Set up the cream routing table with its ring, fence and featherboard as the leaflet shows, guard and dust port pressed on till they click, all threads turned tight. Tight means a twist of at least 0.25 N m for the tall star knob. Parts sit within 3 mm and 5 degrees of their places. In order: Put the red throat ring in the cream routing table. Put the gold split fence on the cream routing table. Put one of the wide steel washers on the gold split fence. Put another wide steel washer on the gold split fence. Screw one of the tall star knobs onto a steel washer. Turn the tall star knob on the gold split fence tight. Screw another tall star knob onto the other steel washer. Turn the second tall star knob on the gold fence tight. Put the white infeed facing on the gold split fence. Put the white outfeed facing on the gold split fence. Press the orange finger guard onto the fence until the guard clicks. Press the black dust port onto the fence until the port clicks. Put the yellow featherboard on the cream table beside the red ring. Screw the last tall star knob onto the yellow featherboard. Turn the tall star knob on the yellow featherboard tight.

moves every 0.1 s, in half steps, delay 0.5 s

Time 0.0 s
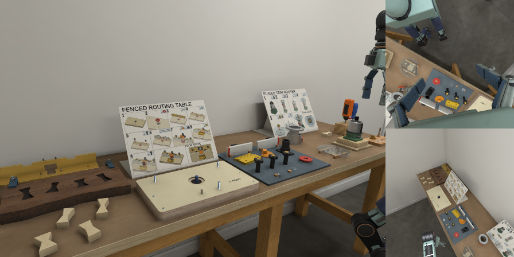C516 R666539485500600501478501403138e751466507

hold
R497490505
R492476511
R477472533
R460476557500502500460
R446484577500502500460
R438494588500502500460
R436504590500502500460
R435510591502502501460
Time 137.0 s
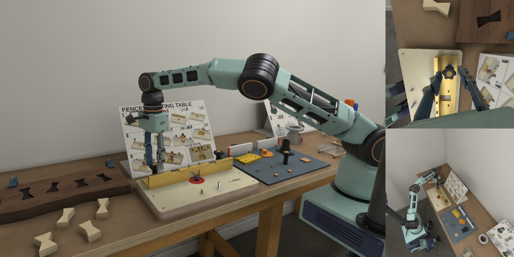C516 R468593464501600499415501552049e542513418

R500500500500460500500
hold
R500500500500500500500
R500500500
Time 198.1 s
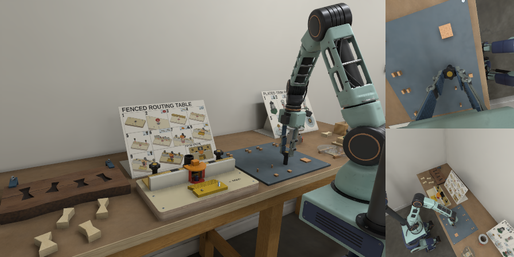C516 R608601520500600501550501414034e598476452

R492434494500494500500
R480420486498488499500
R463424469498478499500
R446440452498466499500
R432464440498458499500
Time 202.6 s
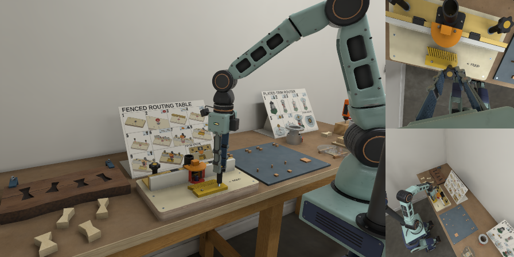C516 R525589453500600500551500586033e592471425

R501508498500546500500
R501508498498592499500
R501508498498610499500
R501508498498612499500
R501508498498612499500e490502483
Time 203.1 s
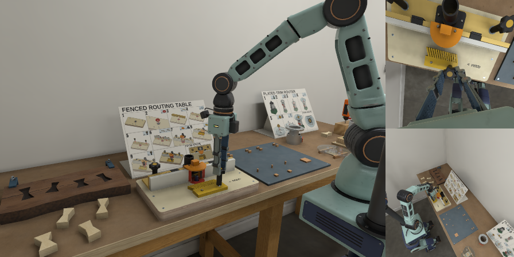C516 R525591453500600500551500586033e591471425

R501508498498614499500
R501506498498612499500
R500506500498614499500
R500506500497612500500
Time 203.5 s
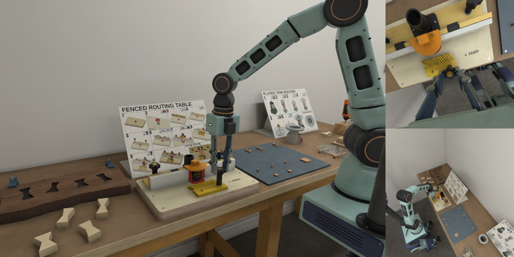C516 R525591453500600500592500538033e591471424

R500506500497612500500
R500506500497612500500e488504482
R500506500497612500500
R500506500497610500500
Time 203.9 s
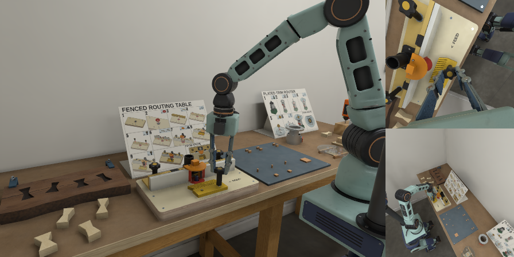C516 R525591453500600501585500447033e589471420

R500506500497612500500
R500506500497614500500
R500506500497614500500e489506480
R502506501499614502500
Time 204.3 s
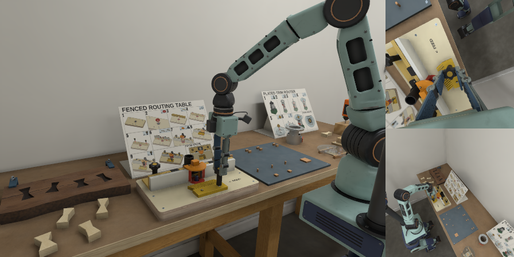C516 R525591452500600501527501404033e588472418

R502506501499612502500
R500504503499614502500e487508476
R500504503499612502500
R500504503499612502500
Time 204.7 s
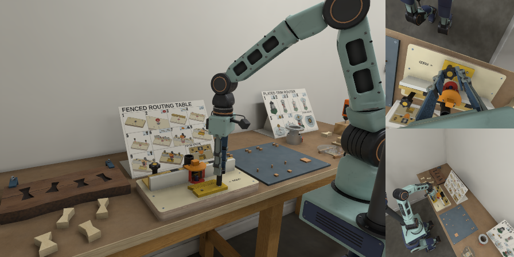C516 R525591452501600501447501415033e587472414

R500504503499612502500e485510470
R500504503500612503500
R500504503500612503500
R500504503500614503500e482520460
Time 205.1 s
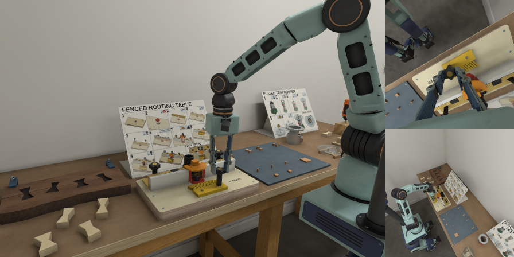C516 R525591452501600500401501483033e584474409

R500504503502612501500
R500504503502612501500
R500502503502612501500
R500502503502614501500
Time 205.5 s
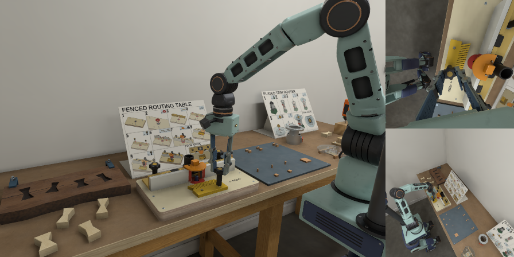C516 R525591452501600499421501561033e581476403

R500502503502606501500e470538452
R500500503502566501500
R500498503502524501515
hold
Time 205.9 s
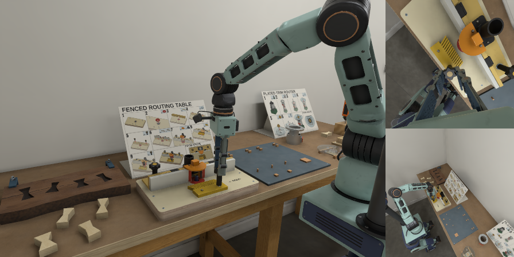C516 R525592452500600499492501600033e576481394

hold
R498500499500500500500
R498500499500492500500
R500500500500456500500
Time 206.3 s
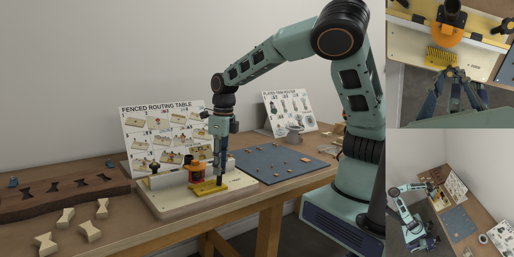C516 R525592452500600499550500586034e571487386

R501500498500416500500
R500500500500396500500
R500500500500392500500
R500500500500394500500
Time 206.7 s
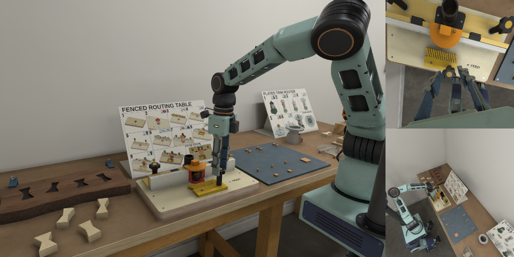C516 R525591453500600500551500586049e571487386

R500500500502394501500
R500500500502394501500e520482534
R501500498500394500500
R500500500500394500500
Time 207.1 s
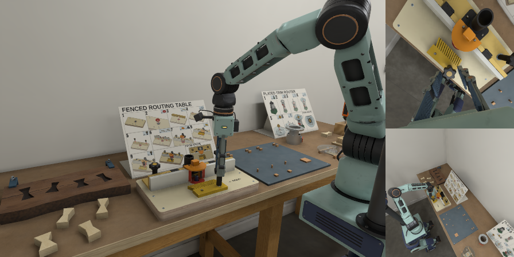C516 R525591452500600499480501598049e577480395

R500500500500394500500
R500500500500396500500
R500500500500392500500e511492523
R500500500500394500500
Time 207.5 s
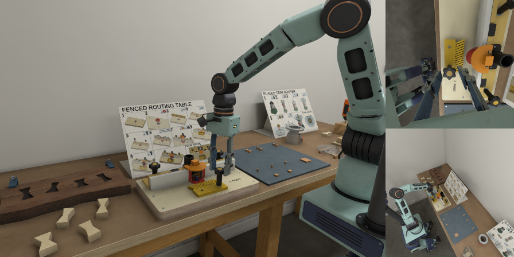C516 R525591453500600500422500562049e581477401

R500500497500396500500
R500500500502396501500
R502500501502394501500
R500500500500394500500e505498513
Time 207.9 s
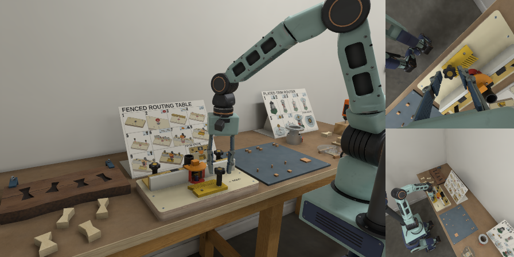C516 R525591453500600500401500486049e584474409

R500500500500394500500
R500500500500394500500
R500500500500394500500
R500500500500394500500
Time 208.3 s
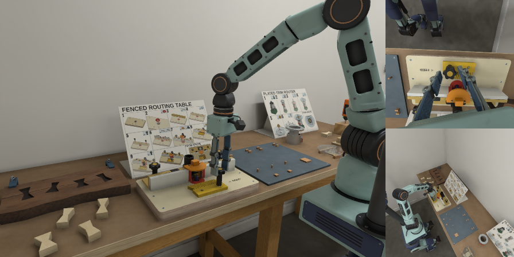C516 R525591453500600500449500414049e587472414

R500500500500394500500
R500500500502394501500e503498507
R501500498502396501500
R500500497500396500500
